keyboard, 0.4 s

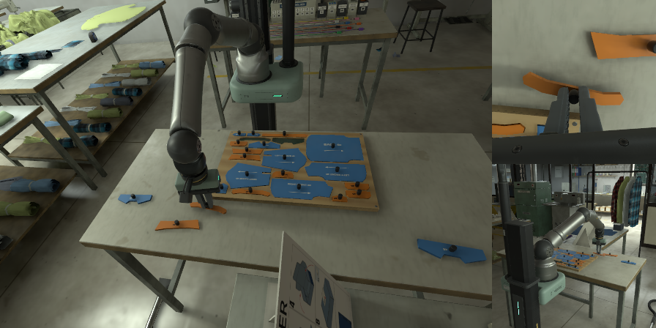R -187 582 430, 0 100 0, -100 0 -2, 10. Base. Camera 616, -9 71 70, 99 12 0

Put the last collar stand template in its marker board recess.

> d30 r36 w61 q1 x10
